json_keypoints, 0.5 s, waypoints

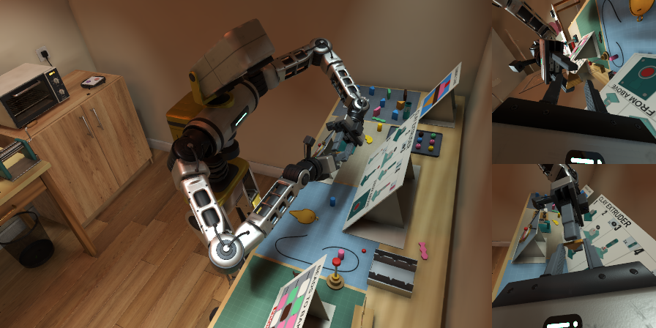R 401 65 238, 29 91 -29, 87 -12 48, 35. L 409 89 235, -3 -98 -22, 57 16 -80, 42. Base. Camera 629 -822 982, -41 65 -64, 89 45 -12
{"right": {"points": [366.7, -44.6, 272.7, 377.3, 68.4, 224.9, 425.3, 61.6, 251.5]}, "left": {"points": [411.9, 206.3, 260.9, 426.4, 94.1, 210.3, 391.1, 84.1, 259.8]}, "base": [0.0, 0.0, 0.000]}

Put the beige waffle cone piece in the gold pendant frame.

{"right": {"points": [366.7, -44.6, 272.8, 379.4, 68.1, 226.1, 423.2, 61.9, 250.4]}, "left": {"points": [412.1, 207.6, 257.9, 421.2, 93.6, 215.9, 396.8, 86.9, 250.2]}, "base": [-0.3, 0.0, 0.000]}
